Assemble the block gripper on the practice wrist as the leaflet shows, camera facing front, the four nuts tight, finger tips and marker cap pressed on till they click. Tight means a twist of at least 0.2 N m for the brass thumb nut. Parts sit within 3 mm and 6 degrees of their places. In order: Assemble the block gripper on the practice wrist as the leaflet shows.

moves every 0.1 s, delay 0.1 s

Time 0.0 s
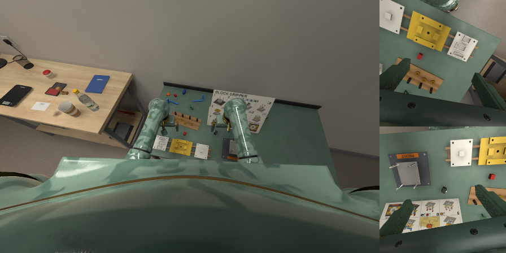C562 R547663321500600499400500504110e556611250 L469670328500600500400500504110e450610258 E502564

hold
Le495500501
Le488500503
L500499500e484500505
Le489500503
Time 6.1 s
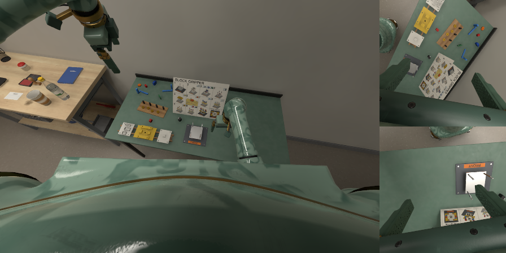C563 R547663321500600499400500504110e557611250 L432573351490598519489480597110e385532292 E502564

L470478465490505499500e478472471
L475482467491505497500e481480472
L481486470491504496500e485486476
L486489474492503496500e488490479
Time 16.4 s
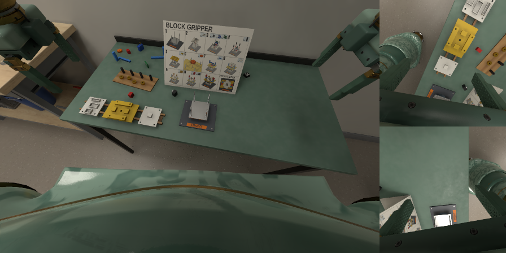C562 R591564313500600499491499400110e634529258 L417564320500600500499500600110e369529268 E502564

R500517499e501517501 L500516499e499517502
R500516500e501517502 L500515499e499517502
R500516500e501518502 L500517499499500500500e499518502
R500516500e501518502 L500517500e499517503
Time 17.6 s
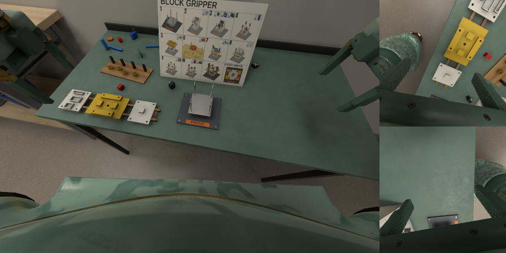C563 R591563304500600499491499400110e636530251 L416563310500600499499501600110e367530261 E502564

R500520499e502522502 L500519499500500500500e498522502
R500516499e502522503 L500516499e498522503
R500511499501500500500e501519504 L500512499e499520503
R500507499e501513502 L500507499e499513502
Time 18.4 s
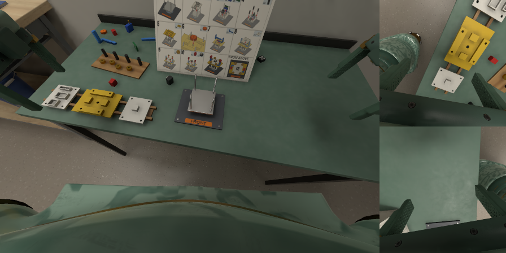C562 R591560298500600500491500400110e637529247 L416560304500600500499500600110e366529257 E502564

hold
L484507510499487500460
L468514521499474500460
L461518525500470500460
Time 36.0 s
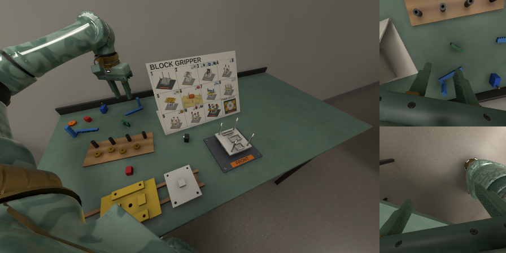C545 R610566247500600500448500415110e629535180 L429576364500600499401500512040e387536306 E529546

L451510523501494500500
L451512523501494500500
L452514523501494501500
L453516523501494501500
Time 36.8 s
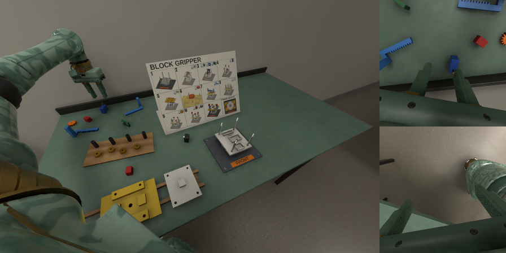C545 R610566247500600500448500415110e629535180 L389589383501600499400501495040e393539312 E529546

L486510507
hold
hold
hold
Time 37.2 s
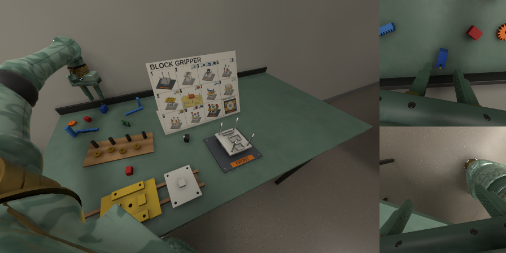C545 R610566247500600500448500415110e629535180 L384593386500600499400500490040e395539314 E529546

L500514500
L500527500
L501533500
L501531500e502506501
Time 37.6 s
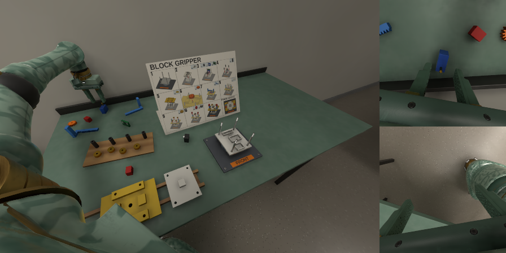C545 R610566247500600500448500415110e629535180 L384600386500600499400500491040e396543314 E529546

L500522500
L500510500501501500460
L500504500
L500501500500500500500
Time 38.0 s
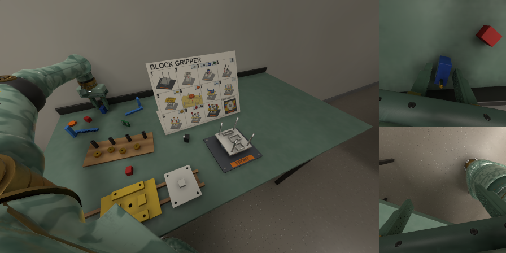C545 R610566247500600500448500415110e628535180 L385608386500600500400500491019e396544315 E529546

hold
L500497500
L500479500
L500458498500502500500
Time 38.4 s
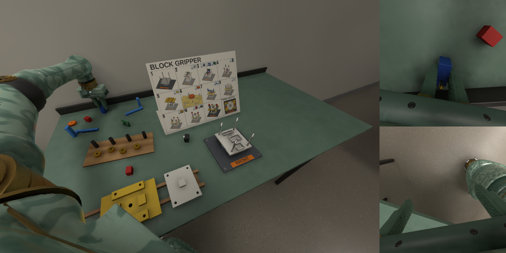C545 R610566246500600500448500415110e629535180 L385607386500600499400499491019e396542315 E529546

L505452491500513500500
L512456485500524500500
L519461482499530500500
L525465480499532500500
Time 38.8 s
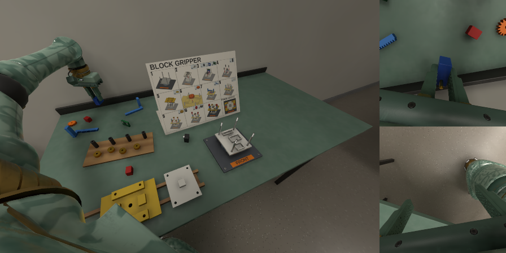C545 R610566247500600500448500415110e629535180 L388588382499600501401499514019e389538309 E529546

L530470479499532500500
L534473479499532499500
L537476480499532499500
L538479480499532500500
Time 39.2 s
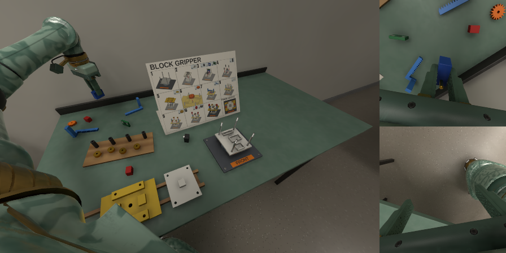C545 R610566247500600500448500415110e629535180 L401576374500600500418499558019e385537304 E529546

L540482481499532500500
L542484481499532499500
L542486481499532499500
L543487481499532500500
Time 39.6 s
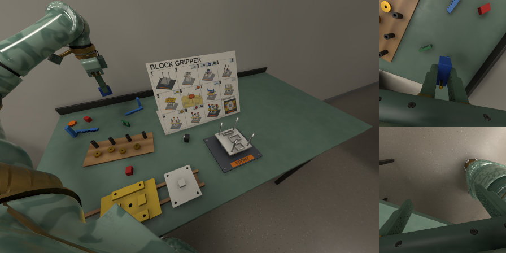C545 R610566247500600500448500415110e629535180 L418569366500600500453500588019e386536305 E529546

L543489481499531500500
L544490481499532500500e509492511
L544491482499532499500
L544491482500532499500
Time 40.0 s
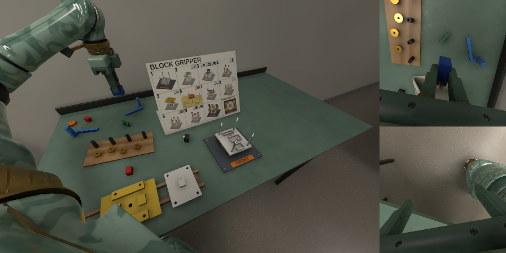C545 R610567247500600500448500415110e629535180 L436565358499600500497500600019e390534309 E529546

L544493483500531500500
L544494483499531500500
L544495483499531499500
L545496483500532499500
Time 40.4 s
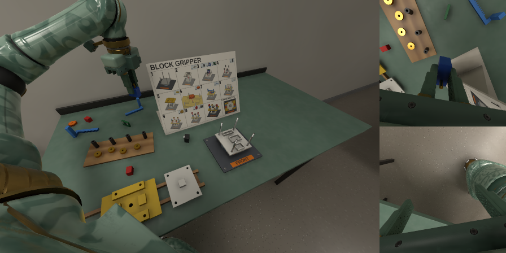C545 R610567247500600500448500415110e629535180 L455562351499600499542501591019e398532316 E529546

L544496485500531499500
L544497485500530500500e528493517
L545498484500531500500e531490516
L544498485500531499500
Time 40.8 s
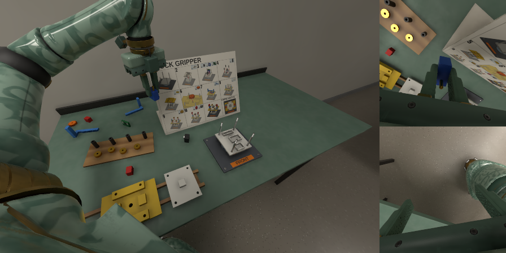C545 R610566247500600500448500415110e629535180 L474561344499600499578501562019e411528323 E529546

L544498486500531499500
L545500486500531499500
L545501486500531499500e540498512
L545501487500530499500e541500510
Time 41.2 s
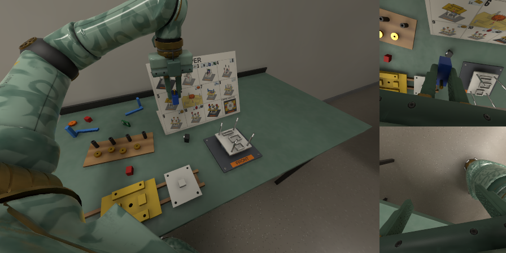C545 R610566247500600500448500415110e629535180 L493561338499600499598501520019e427528330 E529546

L544501487500530499500e543502508
L544503488500531499500e544504506
L545504489500531499500e544504503
L545505489500531499500
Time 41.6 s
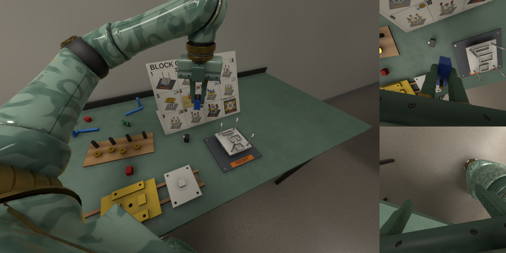C545 R610566247500600500448500415110e629535180 L512562333499600499597500474019e446528332 E529546

L545506490501530499500e544507498
L545508491501531499500e545507495
L545509494501531499500e544513493
L543510495500531499500e544515490
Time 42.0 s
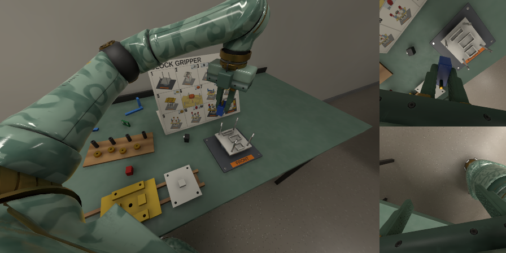C545 R610566247500600500448500415110e628535180 L529564329499600499579500438019e461531331 E529546

L536512497500531499500e536514490
L527512500501529499500
L513520501501518499500
L503527501
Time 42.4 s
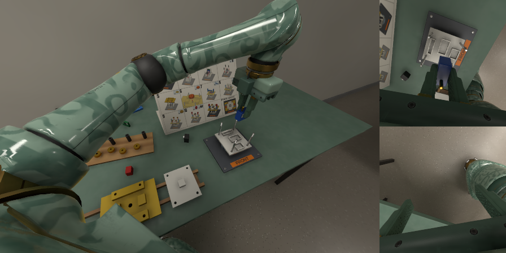C545 R610566247500600500448500415110e628535180 L546570327499600499540500408019e477539326 E529546

L499520501
hold
hold
L499499500
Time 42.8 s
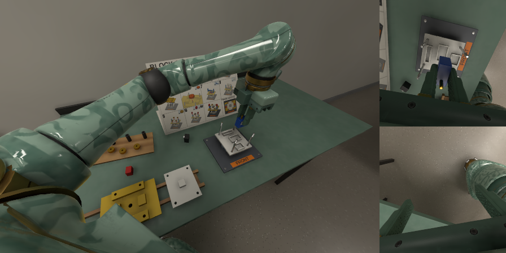C545 R610566247500600500448500415110e628535180 L546577328499600499538499408019e477543326 E529546

hold
hold
hold
L499499500
hold
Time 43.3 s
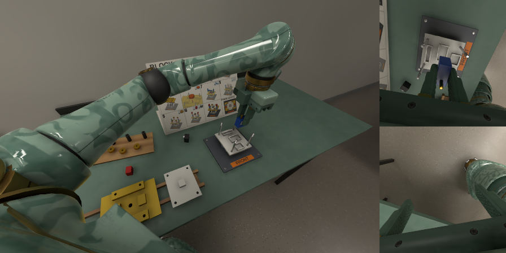C545 R610566247500600500448500415110e628535180 L546577328499600499538500408019e477543327 E529546

hold
hold
L500503500
L500508500
L500519500
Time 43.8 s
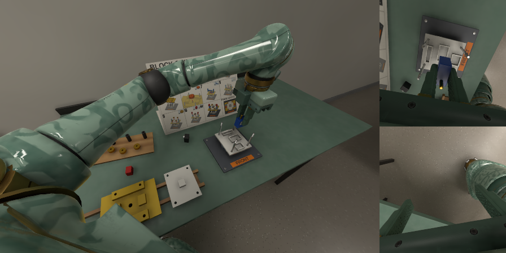C545 R610566247500600500448500415110e628535180 L546579328499600499538500408019e477545327 E529546

L500528499
L500533499
L499531500
L499521499
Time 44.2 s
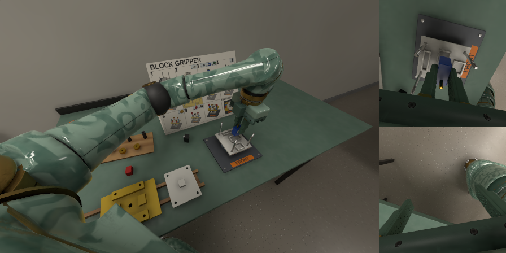C545 R610566247500600500448500415110e628535180 L546592328499600499538499408019e476555325 E529546

L500509499
L500504500
L500504500
L499505500
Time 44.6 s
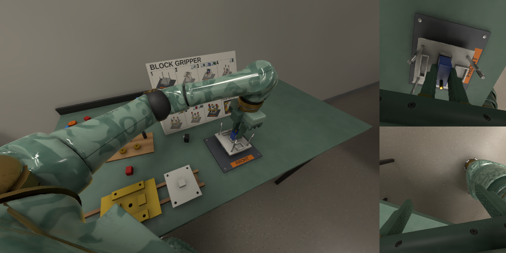C545 R610566247500600500448500415110e628535180 L546595328499600499538500408019e476558325 E529546

L499505499
L500504499
L500502500
hold
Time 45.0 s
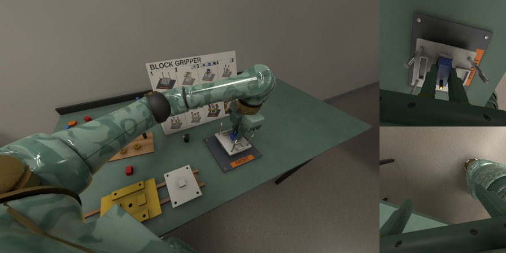C545 R610566247500600500448500415110e628535180 L546597328499600499538500408019e476559325 E529546

hold
L499500499
hold
L500500499500501500510
L500500500500501500507
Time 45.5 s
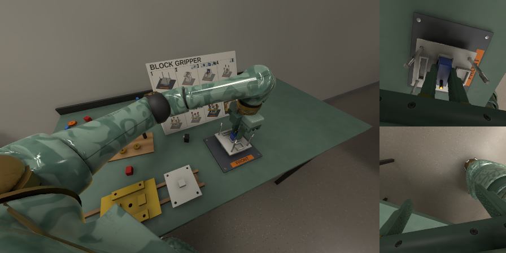C545 R610566247500600500448500415110e628535180 L546597328499600499538500408020e476559325 E529546

L500500500500500500500
hold
L499496499
L499479499
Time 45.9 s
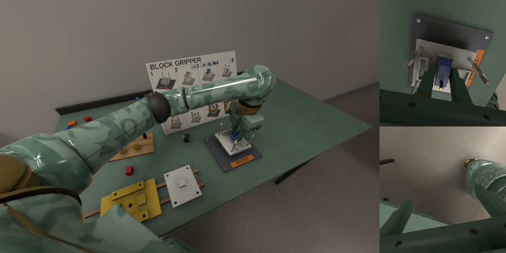C545 R610566247500600500448500415110e628535180 L546597328499600499538500407026e476559325 E529546

L500460500
L500450500
L500454499e504466502
L500472499
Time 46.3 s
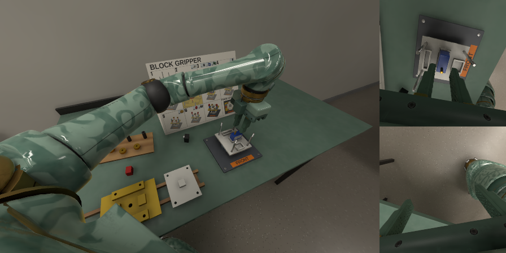C545 R610566247500600500448500415110e628535180 L546581328500600500538500407026e477545327 E529546

L500489500
hold
L499500500
hold
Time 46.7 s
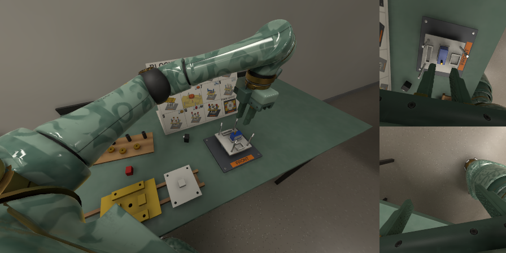C545 R610566247500600500448500415110e628535180 L546576328499600499538500407026e477543326 E529546

B502496506
B505488516
B509478527
B514470538
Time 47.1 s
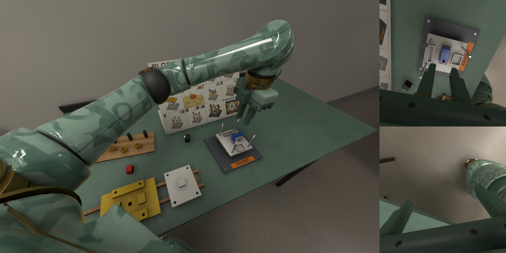C545 R610566247500600500448500415110e629535180 L546576328500600499538500407026e478543327 E529546

B518463548
B521457557
B523452563
B524449566
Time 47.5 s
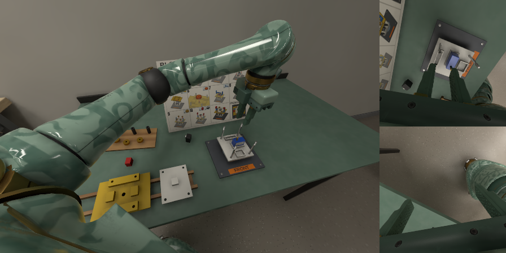C545 R610566247500600500448500415110e629535180 L546576328499600499538500407026e477543327 E529546

B526447569
B527446571
B526447568
B523451564
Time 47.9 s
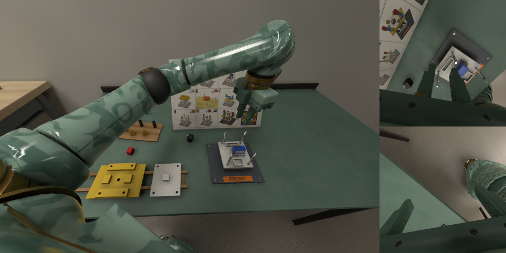C545 R610566247500600500448500415110e625535177 L546576328499600499538500407026e477543327 E529546

B521455559
B518461551
B515468541
B511476530
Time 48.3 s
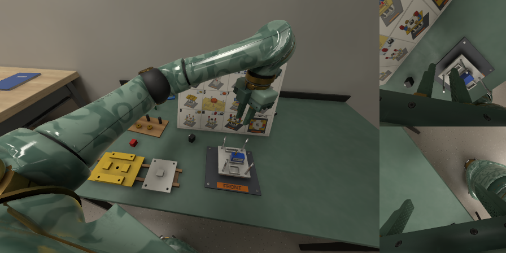C545 R610566247500600500448500415110e628535180 L546576328499600499538500407026e477543326 E529546

B507485519
hold
hold
hold
